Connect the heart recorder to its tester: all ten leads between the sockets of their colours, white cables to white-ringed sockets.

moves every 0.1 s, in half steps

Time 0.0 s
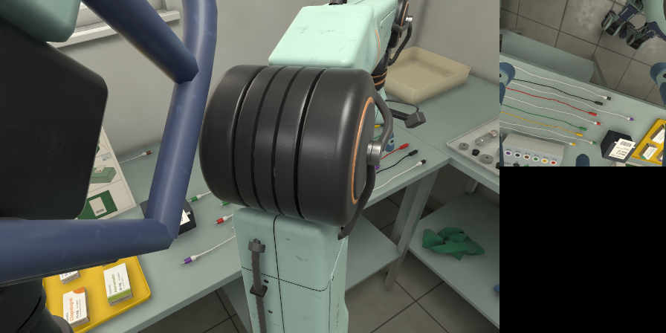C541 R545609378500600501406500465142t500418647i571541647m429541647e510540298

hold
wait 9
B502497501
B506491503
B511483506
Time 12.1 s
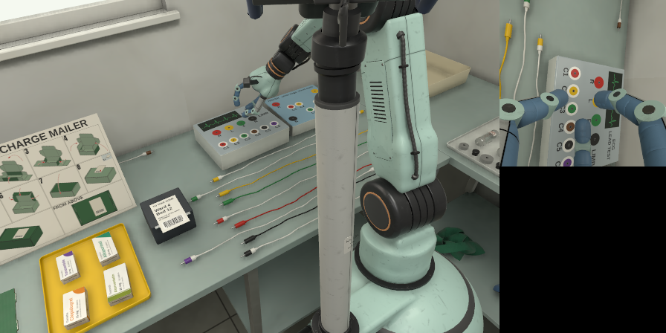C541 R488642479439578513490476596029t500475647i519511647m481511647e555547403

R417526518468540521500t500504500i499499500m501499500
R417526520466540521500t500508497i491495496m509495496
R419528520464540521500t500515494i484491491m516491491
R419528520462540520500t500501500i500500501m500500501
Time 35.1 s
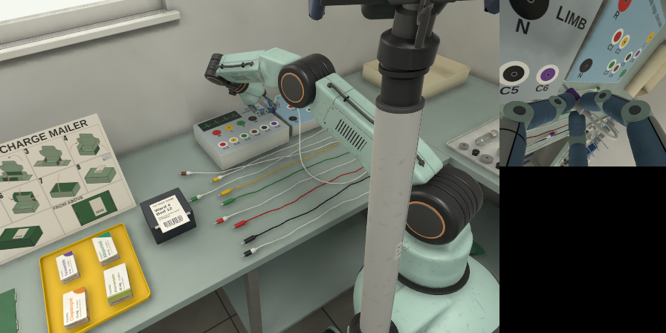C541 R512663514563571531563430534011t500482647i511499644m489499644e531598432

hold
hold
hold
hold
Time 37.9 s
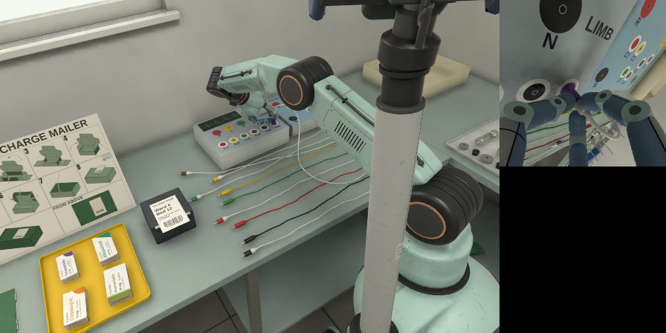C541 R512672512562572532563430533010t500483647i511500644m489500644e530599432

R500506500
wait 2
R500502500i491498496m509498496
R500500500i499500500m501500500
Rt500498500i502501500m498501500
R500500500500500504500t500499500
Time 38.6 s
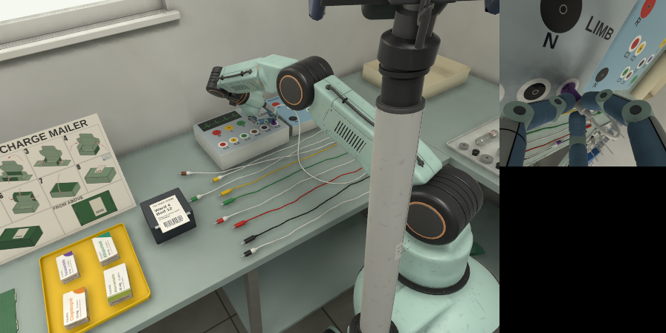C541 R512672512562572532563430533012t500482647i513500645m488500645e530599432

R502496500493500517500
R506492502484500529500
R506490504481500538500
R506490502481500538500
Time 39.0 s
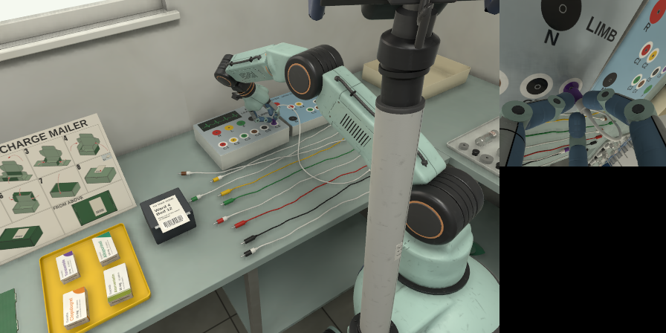C541 R512671512547585525575447539014t500481647i514500644m487500645e536592432

R506488502481500538500
R504490502481500538500
R506492504481500540500i501502500m498503500
R506492504483500535500i501505501m498505501
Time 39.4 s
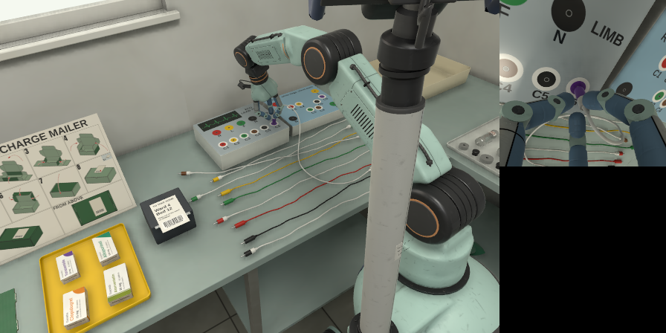C541 R512669512522597512586475545014t500481647i514501644m487501644e545585434

R502494502490500523500i502506502m498506502
R500498500i501506502m499505502
Rm499504501
R500502500498500500500
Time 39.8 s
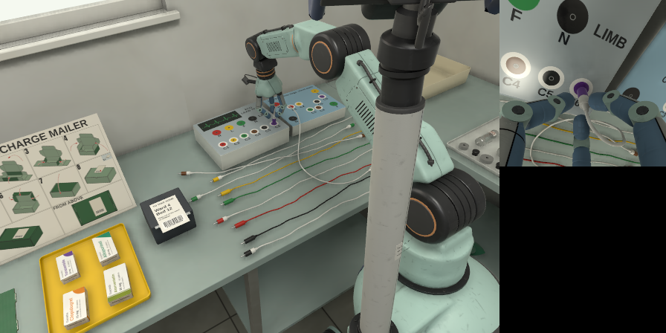C541 R512668512512599507588486546018t500481647i515507646m485507646e548583435

Ri501501500
Ri501501500
hold
hold
R502498502t500505500i496498500m504498500
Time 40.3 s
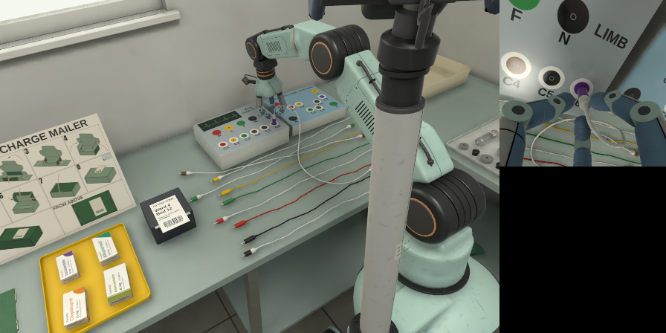C541 R512669512512599507588486546020t500481647i516509646m485508646e548584435

R502496504500500498500
Rt500505500i496498500
Rt500505500i496498500m504498500
Rt500505500i496498500m504498500
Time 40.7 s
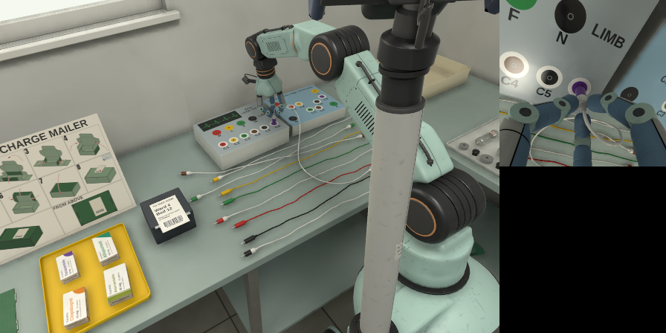C541 R513668512513599507588486546011t500487647i512507646m488507646e548584436

Rt500505500i496498500m504498500
R500506500t500505500i496498500m504498500
R500512500t500505500i496498500m504498500
R500516500t500501499i498499499m502499499
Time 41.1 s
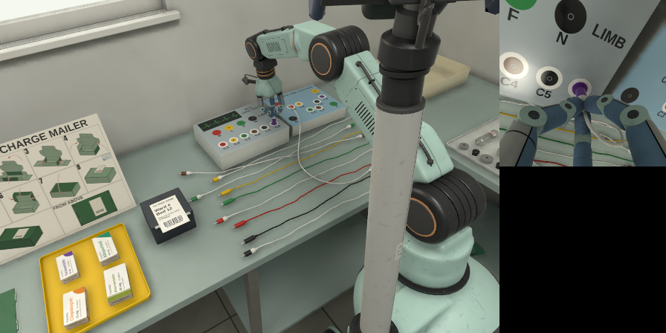C541 R513669512513599507588486546002t500493647i509505647m491505647e547584436

R500518500t500505497i493496496m507496496
R500522500t500508495i488493493m512493493
R500522500t500510495i487492492m513492492
R502524500t500509496
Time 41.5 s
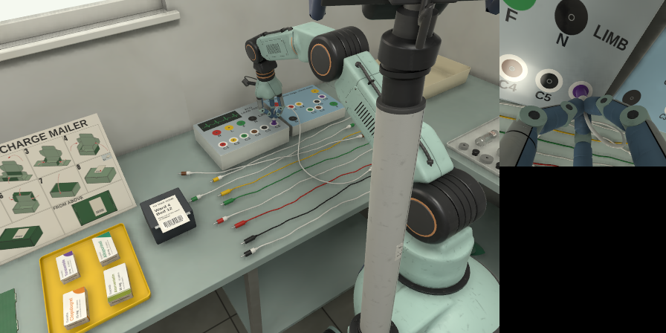C541 R513670512513599507588486546000t500494646i508505646m492505646e547585436

R502530500
hold
hold
R502522500t500507497i489493494m511493494
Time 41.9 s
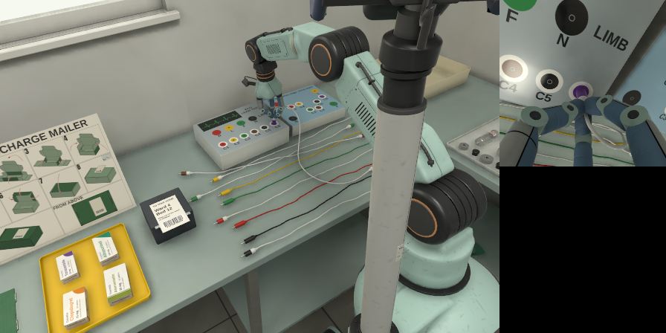C541 R512670512512599508588485546000t500495645i508505646m493505646e547585436

R502512500t500506497i490494495m509494495
R502504500t500505498i491495496m508494496
R502496500t500504498i492495496m507495496
R502496500i493496497m507495497
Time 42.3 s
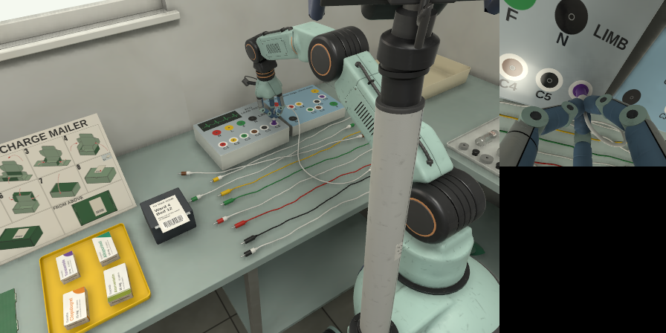C541 R513670512513599506588486546000t500494646i509504647m492504647e547585436

R502496500t500503498i493497497m506497497
hold
hold
hold
R500494500t500500499i497499498m503499498
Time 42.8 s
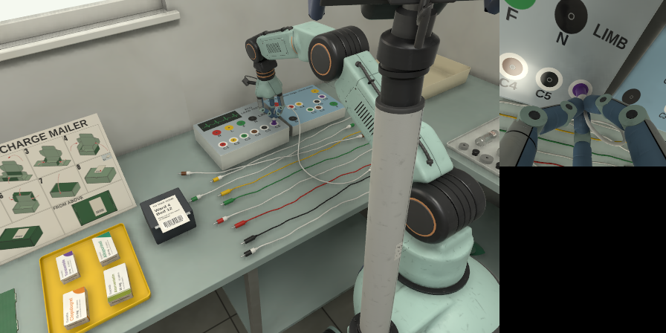C541 R513670512513599506588486546001t500493646i509504647m492504647e547585436

R500478500t500493500i503503499m496503499
R500460496498500502500t500488500i507505499m492505499
R500448474495500508500i509506500m491506500
R498448446493498513500t500493500i507504500m494504500
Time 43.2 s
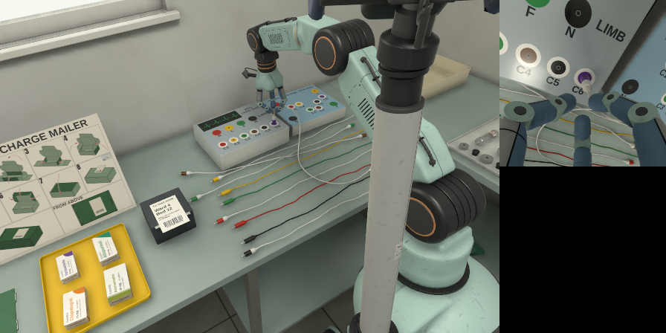C541 R513661509509600504588490546019t500482646i515508646m485509646e549580434

R495458412489496517500t500497500i503502500
R493472386486496521500i501501500
R494484374484496523500
R494494372484494525500
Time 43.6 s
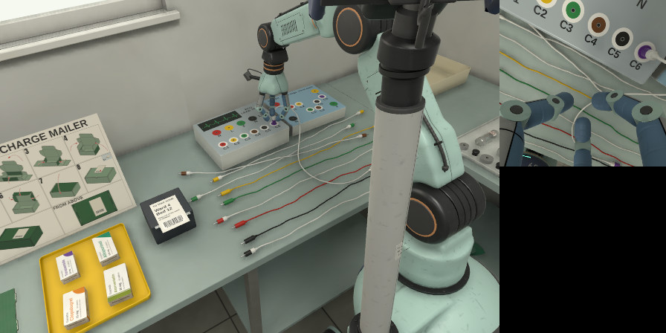C541 R511655487495600496587506549023t500481646i517510646m483510646e556562420

R494504374482494525500
R492512374482496525500
R492520374482496525500
R492524374482494525500
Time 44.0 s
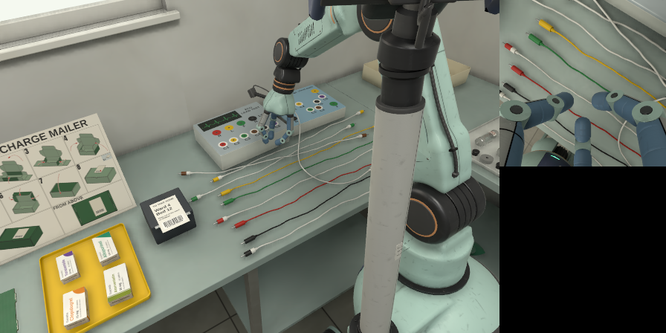C541 R510658456475595483581530550023t500480646i517510646m483510646e563552406

R492528376482494525500
R492530376482494525500
R492532378484494525500
R493536382484496523500
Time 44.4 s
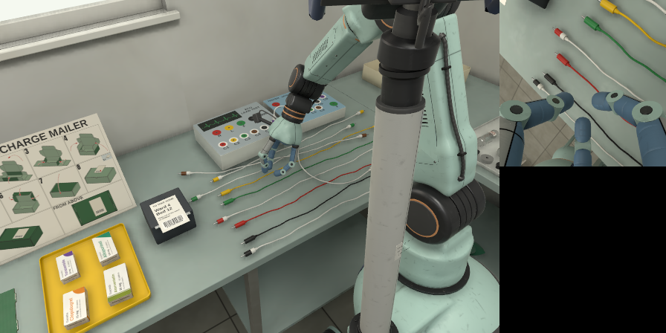C541 R508664429459586471571550549023t500480646i517510646m483510646e567547399

R493544386484496523500
R494550396484496523500
R493558406486496521500
R494564418487496517500
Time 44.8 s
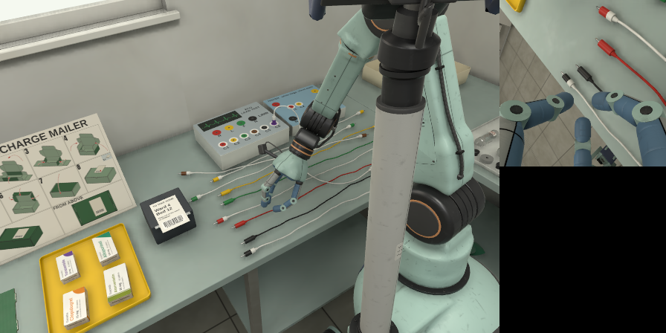C541 R507675407448576461561565545023t500480646i517510646m483510646e564549401

R497560436491496515500
R498550452495498510500
R498530474496498506500
hold
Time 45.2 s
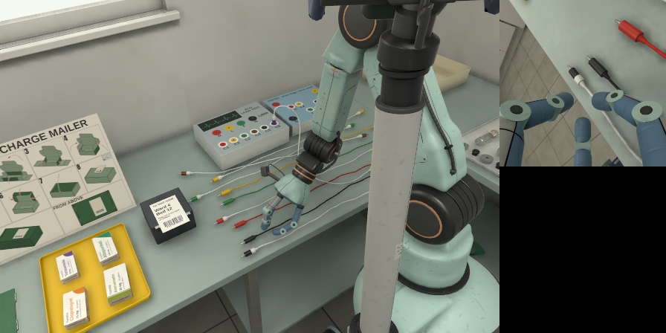C541 R506684399444571457556571543023t500480646i517510646m483510646e556555409

hold
R502500500
R498504498
R487514489502504496500t500505499i494497498m505497498
R476526478506506494500t500502500i498499500m502499500
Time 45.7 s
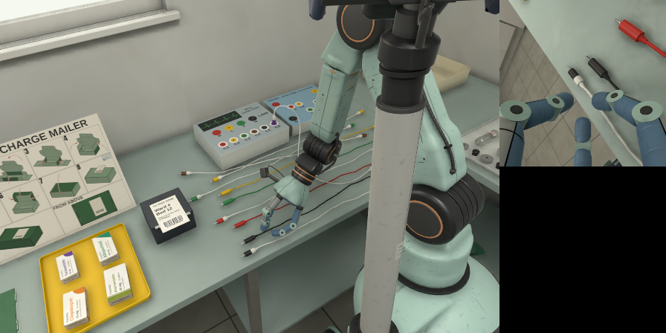C541 R505685398444571458557570543021t500481646i516509646m484510646e555556409

R474532474505504492500t500506498i492495497m507496497
R476530478506504494500t500499501i501501501m498501501
R481524485i502501501m499501501
R485520489
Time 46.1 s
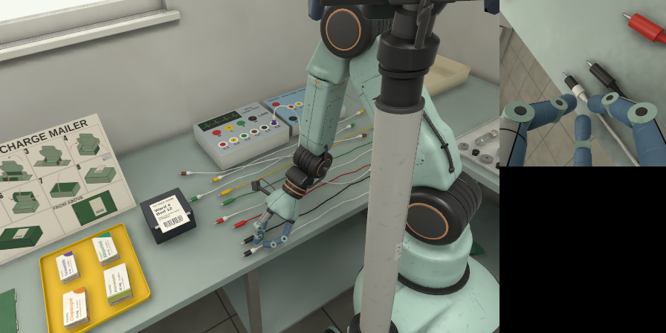C541 R500692393446575462561566543016t500484646i513508646m486508645e548559408

R481512489
R477506488
R475504486
R477504488
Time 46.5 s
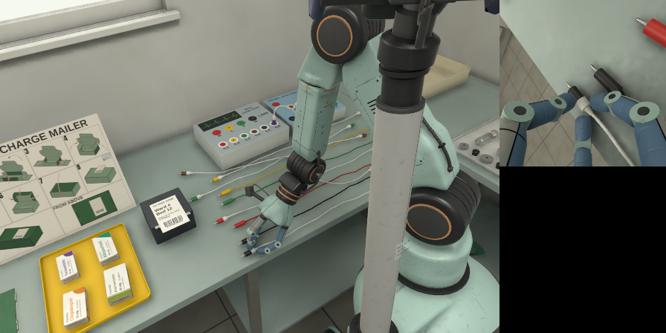C541 R495694390446575462561566544018t500483647i515509646m485509646e544561407

R485508493
R494512496
R498510500m499501501
hold
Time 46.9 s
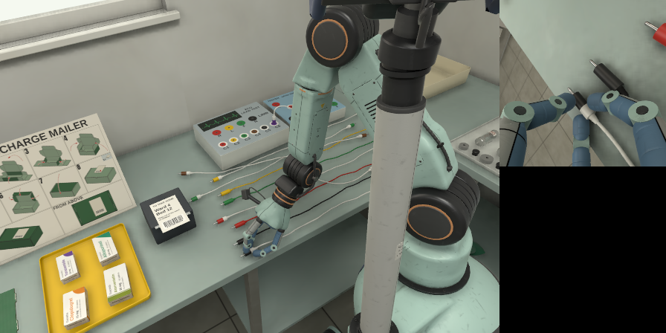C541 R494695389446575462561566543016t500483647i514506645m486506645e542562408

Ri502504502m498504502
Ri502505503m498505503
Ri503506503m497506503
Rm497507503
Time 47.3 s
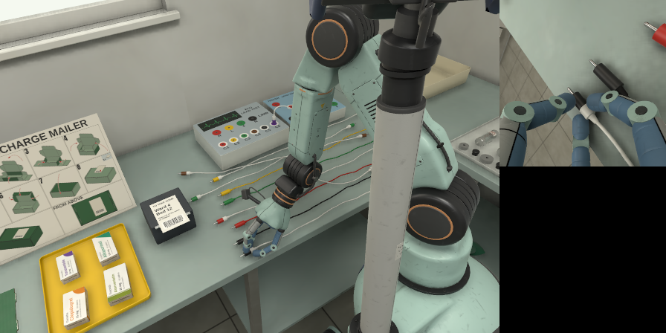C541 R493695389446575462561566543015t500483647i514506645m486505645e542562408

R500506498500500498500i489496498m510497499
Ri482493491m518493491
Ri483494491m516494491
Ri485497492m514498492
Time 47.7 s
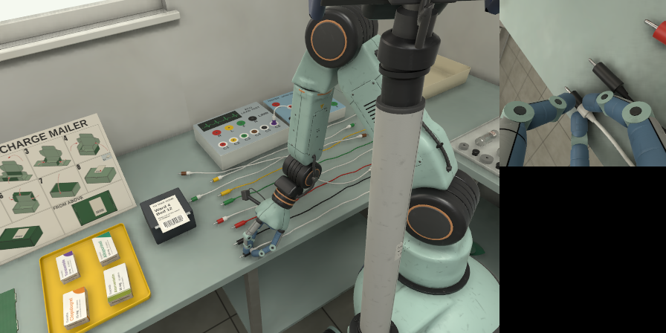C541 R493696389446576462562566543011t500483647i511502645m489501645e541563408

Ri486499493
Ri486500493m514500494
hold
hold
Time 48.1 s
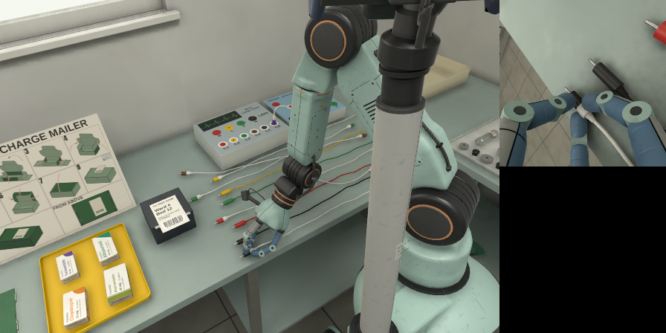C541 R493696389446575462562566543011t500482647i511502645m488502645e541563408

hold
hold
R498494502
R498486502
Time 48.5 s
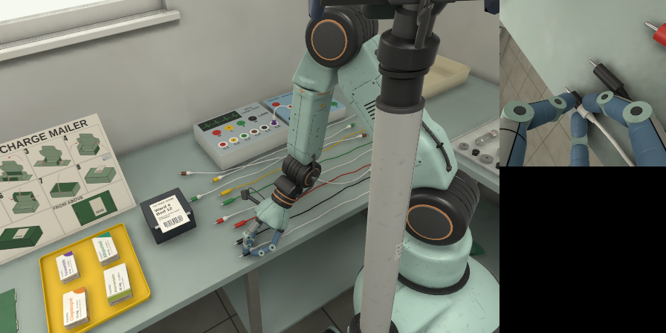C541 R493695389446575462562566544011t500482647i511502645m488502645e542562407

R498482502
R498478500
R498472500
R500470500
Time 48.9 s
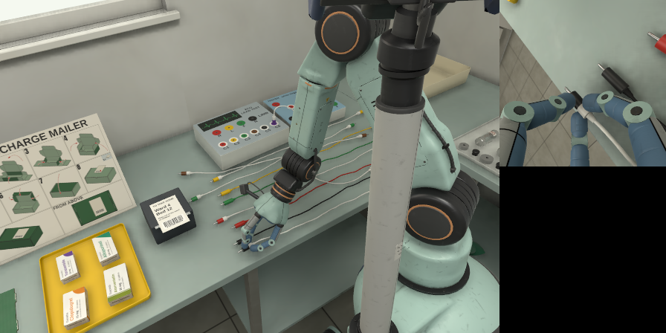C541 R493690389446575462562566543011t500482647i511502645m489502645e545558404

R500480500
hold
hold
R500500500
